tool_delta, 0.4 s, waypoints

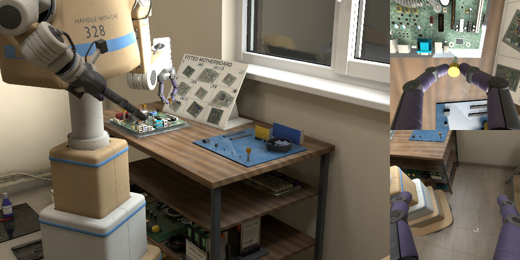R -170 281 1076, 48 65 59, 71 12 -70, 126, tips 0 -74 146, 0 74 147. L -112 517 2069, 10 98 17, 72 -19 67, 12, tips 0 13 146, 0 -15 146. Base. Camera 651, 0 30 95, 100 1 0

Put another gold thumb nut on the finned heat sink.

R500500500 L562492512512500466489t500486494i500521491
